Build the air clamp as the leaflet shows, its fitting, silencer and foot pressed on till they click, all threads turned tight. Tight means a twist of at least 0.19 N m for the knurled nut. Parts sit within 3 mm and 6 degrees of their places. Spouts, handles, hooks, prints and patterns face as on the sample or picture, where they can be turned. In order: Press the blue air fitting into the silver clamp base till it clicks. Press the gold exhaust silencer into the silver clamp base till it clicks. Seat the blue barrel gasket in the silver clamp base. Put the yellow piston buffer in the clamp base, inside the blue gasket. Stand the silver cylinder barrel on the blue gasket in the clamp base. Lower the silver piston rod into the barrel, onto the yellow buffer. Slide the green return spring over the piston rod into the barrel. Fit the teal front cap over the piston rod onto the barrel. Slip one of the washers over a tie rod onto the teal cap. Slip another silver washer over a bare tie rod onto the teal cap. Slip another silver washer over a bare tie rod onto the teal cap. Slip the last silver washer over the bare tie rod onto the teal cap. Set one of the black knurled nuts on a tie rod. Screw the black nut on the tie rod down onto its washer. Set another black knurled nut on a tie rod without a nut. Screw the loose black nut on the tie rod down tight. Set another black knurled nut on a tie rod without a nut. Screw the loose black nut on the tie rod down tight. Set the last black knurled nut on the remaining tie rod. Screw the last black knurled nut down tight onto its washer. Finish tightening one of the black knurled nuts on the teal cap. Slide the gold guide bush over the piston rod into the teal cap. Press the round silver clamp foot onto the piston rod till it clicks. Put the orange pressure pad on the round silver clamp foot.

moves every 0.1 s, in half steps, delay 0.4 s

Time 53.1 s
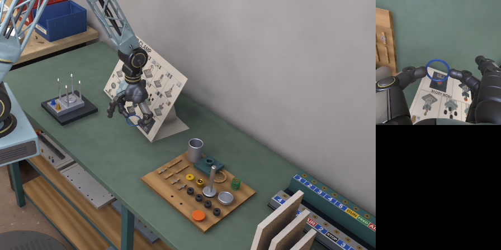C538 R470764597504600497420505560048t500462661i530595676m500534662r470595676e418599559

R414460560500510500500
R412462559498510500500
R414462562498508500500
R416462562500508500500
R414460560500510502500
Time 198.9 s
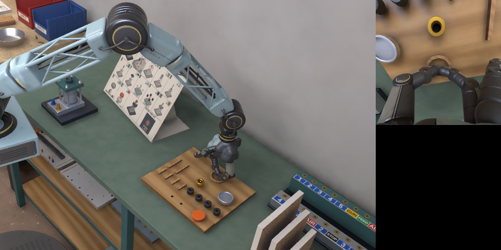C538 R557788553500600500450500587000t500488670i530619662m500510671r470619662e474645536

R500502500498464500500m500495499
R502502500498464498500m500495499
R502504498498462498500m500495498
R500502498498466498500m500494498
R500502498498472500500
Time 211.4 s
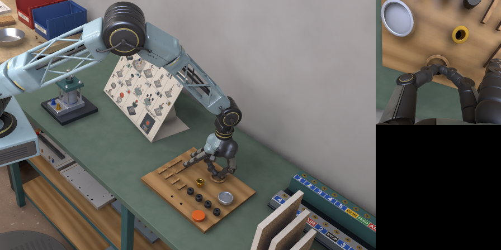C538 R556786553503600498411504545000t500488675i530619662m500510678r470619662e473642530

hold
R505514497500500500500t500499499
Rt500498499
hold
R507516497500500500500t500499500
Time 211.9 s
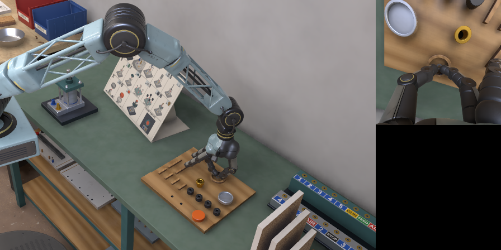C538 R557786553503600499411503545002t500488676i530619662m500513679r470619662e473643529

R507516497502500502500
R509516496501500504500t500501501
Rt500501502
hold
Rt500498503
Rt500495502
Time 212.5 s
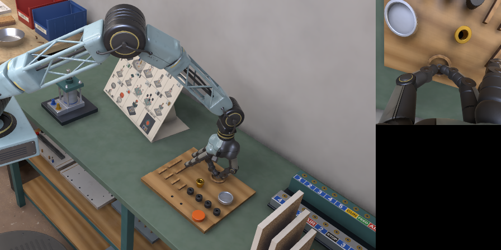C538 R557786553502600499411502546003t500487675i530619662m500514679r470619662e474644529

R504516499t500508495m500491496
Rt500520486m500486494
R504516499500500500500m500488495
Rm500489496
hold
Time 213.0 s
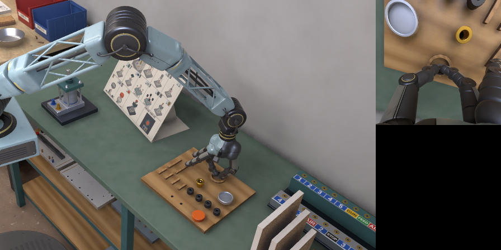C538 R557786553500600500411500546001t500490677i530619662m500514679r470619662e474645528

hold
hold
hold
hold
hold
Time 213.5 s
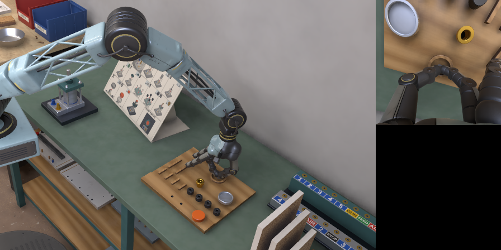C538 R558787552501600500411501546000t500495672i530619662m500512677r470619662e474645528

R502512500502500502500
R502512500503500505500
R504512499506500511500
R507512497509500518500e509514508
Re506508511
R504512499503500507500
hold
R502510500
hold
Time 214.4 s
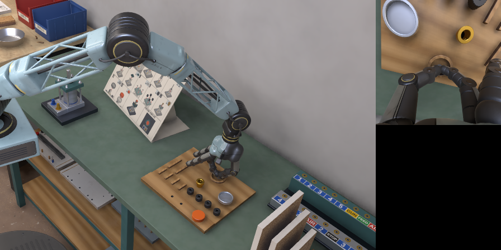C538 R558787552494600503411493546000t500495672i530619662m500512677r470619662e476649525

hold
R502512500
hold
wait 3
R502510500
hold
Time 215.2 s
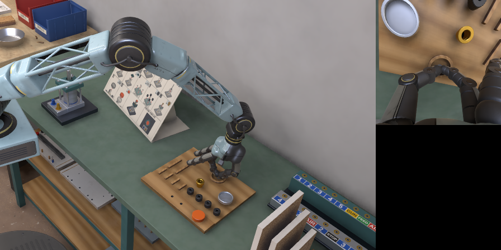C538 R558787552491599505412490546000t500495672i530619662m500513677r470619662e477651525

hold
Rt500521484m500482491
R502508500t500532471m500480490
hold
Rt500531471m500480491
Rt500526468m500479491
Rt500522474m500479492
Rt500516481m500479492
R502508500t500509488m500479492
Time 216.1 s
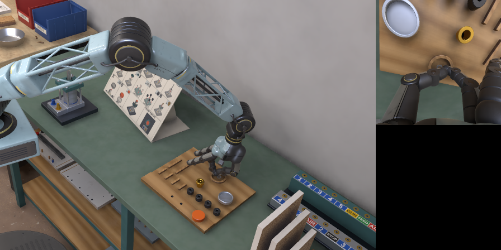C538 R558787552491599505412490546000t500509660i530619662m500519678r470619662e477651525

Rt500508487m500479492
Rt500508484m500479492
hold
hold
Rm500480492
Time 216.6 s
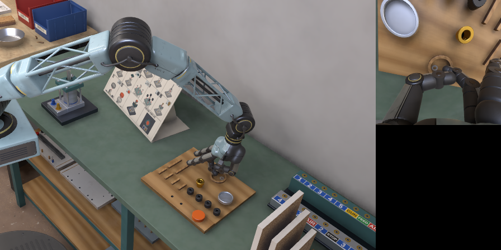C538 R558787552491599505412490546000t500523644i530619662m500520677r470619662e477651525

R506502499t500508489
R509494498499500496500
R515490495496500491500
R522490492493498486500t500508490
R522502492494498489500t500507490
R516512493495500493500t500507490
R507514493t500507490
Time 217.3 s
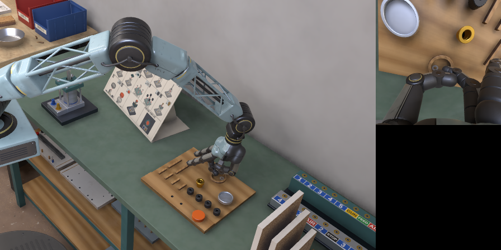C538 R559787552492600504412491546000t500523639i530619662m500519675r470619662e477651525

R498508498498500498500t500507490
R492504500t500507490
R492502500t500507490m500481493
R492504498t500507490
R492504498t500507490
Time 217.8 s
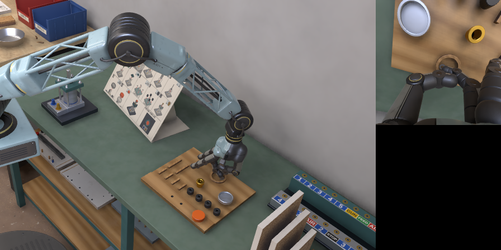C538 R562787550499600500411499546000t500524636i530619662m500518675r470619662e476649527

R494500499
R498494502
R497494504500500500500
R491498506498500498500
R486502507
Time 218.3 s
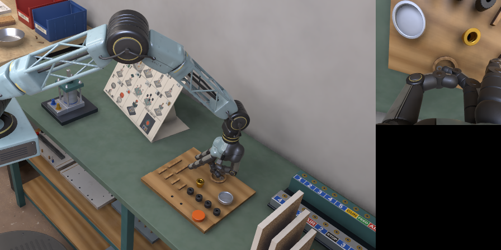C538 R560787550500600500411500545000t500524635i530619662m500517674r470619662e475647527

R486502507498500498500
R493502505498500498500
hold
hold
hold
